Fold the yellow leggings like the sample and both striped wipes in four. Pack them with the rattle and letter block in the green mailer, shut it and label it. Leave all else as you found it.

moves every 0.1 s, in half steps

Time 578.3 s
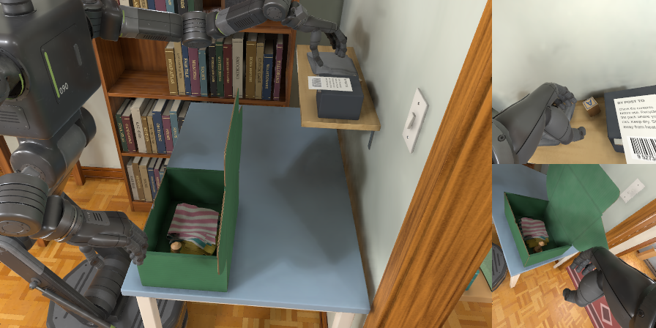C539 R442651364500600500585500552044t515517624i521576625m504576625r487577621l472579610e350579336 L564620520535593487411528465053t514487624i521419625m504419625r488419622l473416610e462614554

L538508494
L530510497
L529512495
L529512495
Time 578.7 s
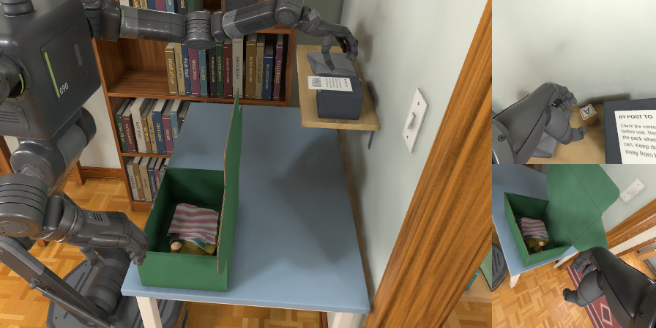C539 R442651364500600500585500552044t515517624i521576625m504576625r487577621l472579610e350579336 L572622518535593486411529464053t514487624i521419625m504419625r488419622l473416610e465612548

L528512493
L528512493
L526512497
L515504498
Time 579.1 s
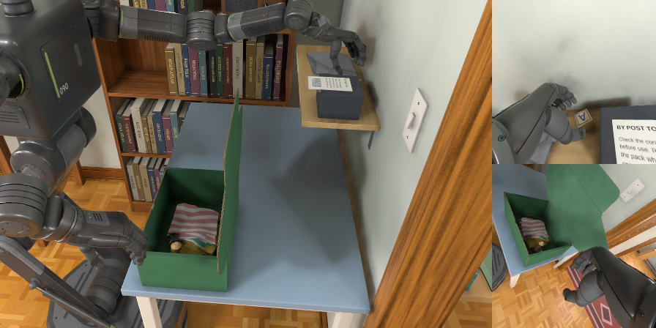C539 R442651364500600500585500552044t515517624i521576625m504576625r487577621l472579610e350579336 L578625517535593487411529464053t514487624i521419625m504419625r488419622l473416610e467610542

L505500501
hold
hold
hold
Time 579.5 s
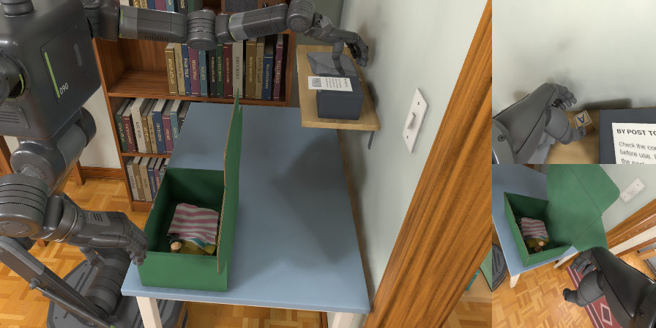C539 R442651364500600500585500552044t515517624i521576625m504576625r487577621l472579610e350579336 L579625517536592487411529464053t514487624i521419625m504419625r488419622l473416610e468610541

hold
hold
L498498504
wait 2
L499506503
L502514503
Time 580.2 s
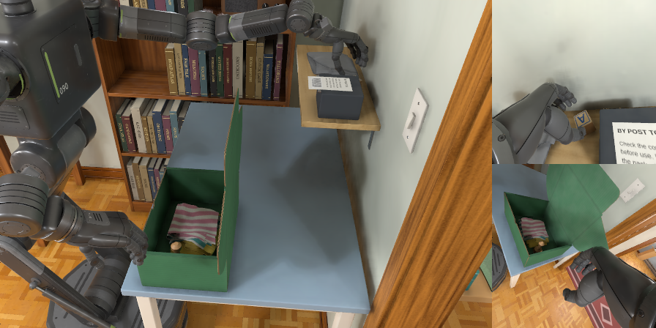C539 R442651364500600500585500552044t515517624i521576625m504576625r487577621l472579610e350579336 L579626517536592487411529464053t514487624i521419625m504419625r488419622l473416610e468610541

L505518501
L505518501
L504518502
L500520504
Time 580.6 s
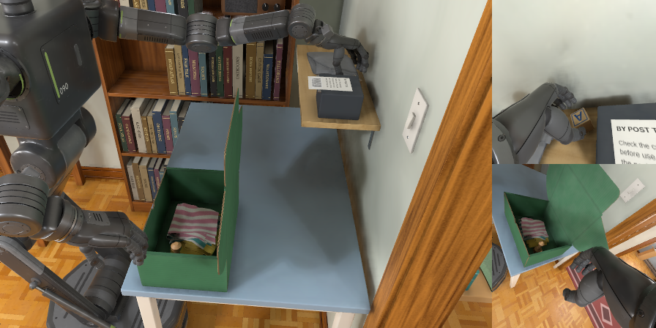C539 R442651364500600500585500552044t515517624i521576625m504576625r487577621l472579610e350579336 L580631517536592487411529464053t514487624i521419625m504419625r488419622l473416610e468611540

L499520503
L499522503e498506504
L499522503
L498520504
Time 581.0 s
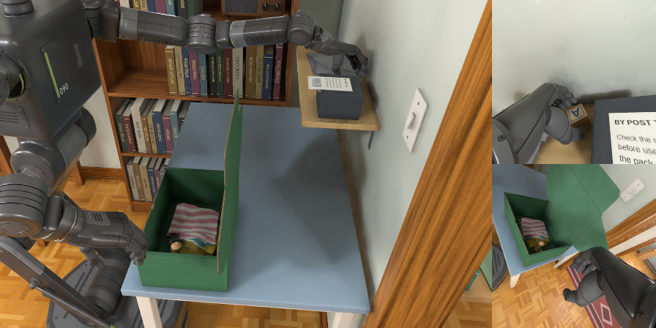C539 R442651364500600500585500552044t515517624i521576625m504576625r487577621l472579610e350579336 L580635517536592487411529464053t514487624i521419625m504419625r488419622l473416610e467612540

L497512502
hold
L499498503
Lt501496500i500503500m500502500r500503500l500501500
Lt501497500i500501500m499500500r500504500l500505500
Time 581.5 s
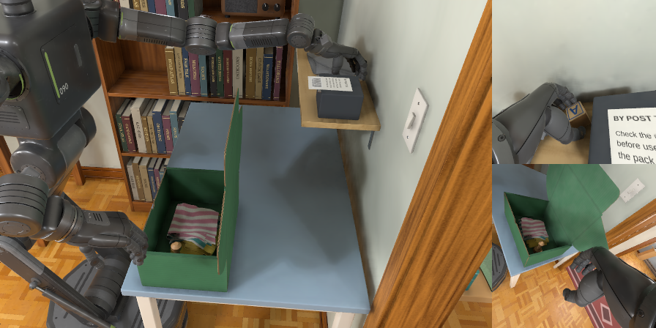C539 R442651364500600500585500552044t515517624i521576625m504576625r487577621l472579610e350579336 L580637517536592487411529464050t515485624i521420625m504420625r488420622l473417610e467613540

Lt501492500i500503500m500501500
Lt500498500i500503500m500504500l500502500
Lt500496500m500502500l500501500
Lt500501500
Lt500498500i500501500m500501500
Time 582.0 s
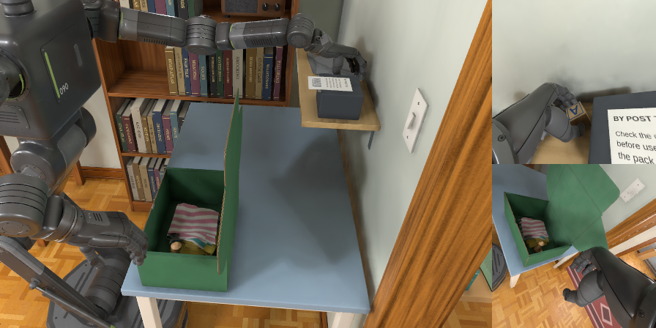C539 R442651364500600500585500552044t515517624i521576625m504576625r487577621l472579610e350579336 L580637517536592487411529464043t515481624i521423625m504422625r488423622l473421610e467613540

Lt500502500
Lt500499500i500502500m500502500r500503500l500501500
Li500501500m500500501r500504500l500503500
Lt500493500i500503500m500501500
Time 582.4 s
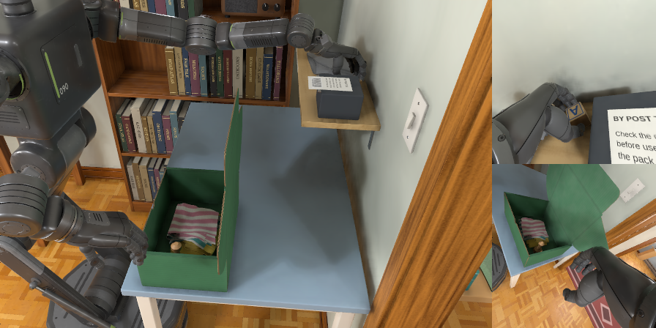C539 R442651364500600500585500552044t515517624i521576625m504576625r487577621l472579610e350579336 L580636517536592487411529464042t515481624i521424625m504423626r488426622l472423610e467613540

Lt501488498i500506499m500502499r500503500l500504500
Lt501487498i500507499m500503499
Lt501488498i500510499m500504500r500502500
Lt501488498m500504500r500503500l500502500
Li500511498m500504499l500503500
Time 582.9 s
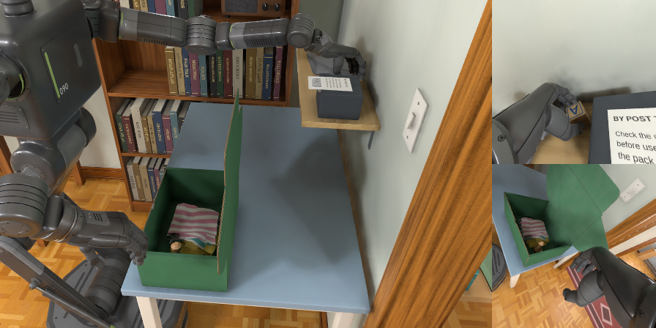C539 R442651364500600500585500552044t515517624i521576625m504576625r487577621l472579610e350579336 L580636517536592487411529464037t515477624i521425626m504425625r488429622l472427610e467613540

Li500510498
hold
hold
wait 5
L496488505
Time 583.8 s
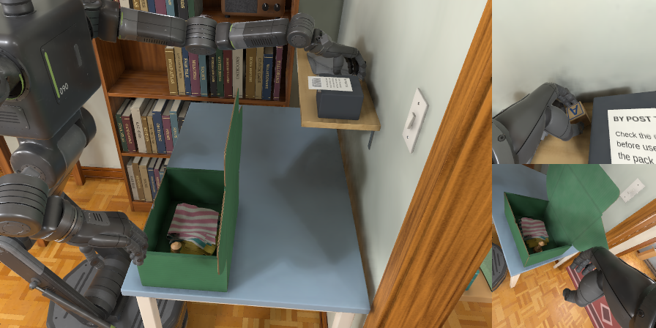C539 R442651364500600500585500552044t515517624i521576625m504576625r487577621l472579610e350579336 L580636517536592487411529464037t515478624i521426625m504426625r488430622l472429610e467613540

L494476506
L494466506
L493466504t502486497
L493468504
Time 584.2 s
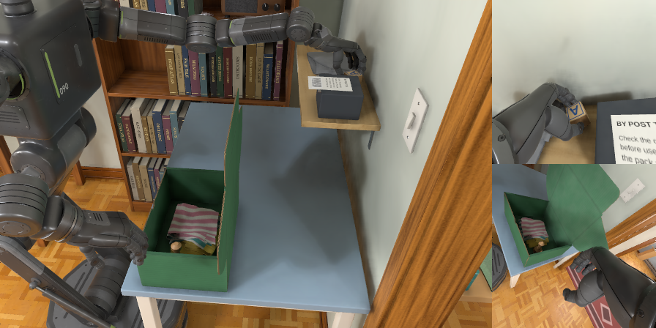C539 R442651364500600500585500552044t515517624i521576625m504576625r487577621l472579610e350579336 L579632517536592487411529464037t515478624i521426625m504426625r488430622l472429610e467612541

L494468506
L494468506
L491468505
L480474509
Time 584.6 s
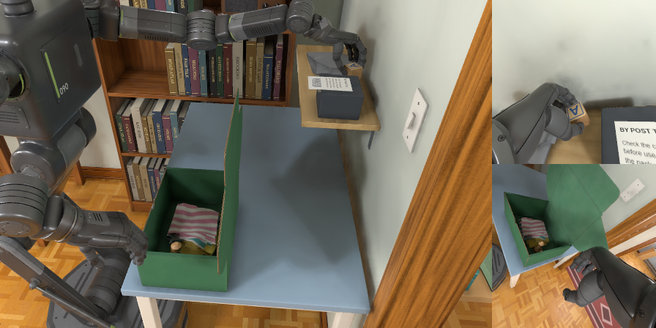C539 R442651364500600500585500552044t515517624i521576625m504576625r487577621l472579610e350579336 L578626518536592487411529464037t515478624i521426625m504426625r488430622l472429610e467610542

L466478513
L457484518
L454482517
L454482517
